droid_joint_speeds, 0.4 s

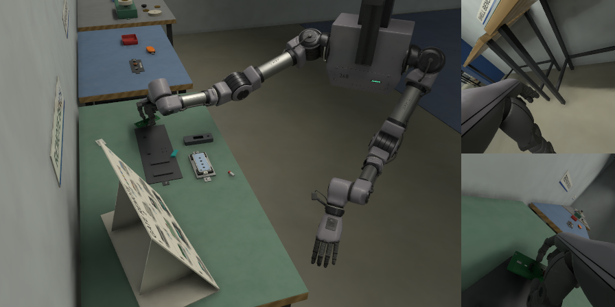R joints 54 40 35 -19 -94 87, 449 -766 827, -3 -7 -100, -54 -84 8, 19, tips 15 22 108, 23 69 110, 5 44 65, -12 41 58, -27 39 53. L joints 27 -14 65 163 55 -172, 623 26 596, 0 0 -100, -100 -1 0, 96, tips 15 12 123, 26 -105 124, 5 -106 125, -16 -106 122, -40 -102 103. Torso joints 277. Base. Camera 1644 136 1673, -75 -33 -57, -41 91 0

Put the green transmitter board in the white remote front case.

[-0.25, 0.00, 0.49, 0.12, -0.18, -0.02, 0.96, 0.000, 0.000, 0.000, 0.000, 0.000, 0.000, 0.000, 0.003, -0.001, 0.000, 0.000, 0.000, 0.000, 0.000, 0.000, 0.00, 0.00, 0.00, 0.00, 0.00, 0.00, 0.00, 0.000, 0.000, 0.000, 0.000, 0.000, 0.000, 0.000, 0.000, 0.000, 0.000, 0.000, 0.000, 0.000, 0.000, 0.000, 0.000, 0.000, 0.000, 0.000]
